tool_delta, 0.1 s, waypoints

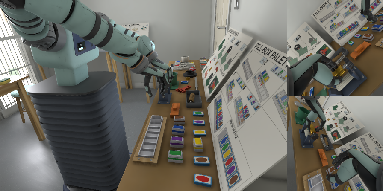R 18 264 589, 0 100 0, 96 0 28, 30, tips 13 18 104, 17 61 105, 4 61 106. L 63 299 772, -2 100 -6, -97 0 24, 18, tips 13 -24 104, 18 -54 105, 4 -55 104. Base. Camera 386, -4 42 91, 99 11 0

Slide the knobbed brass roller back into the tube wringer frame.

R500500500499500501501t499499500i501499500m499501500 L500500504500500500485t502487497i500510497m500502499 B500501500
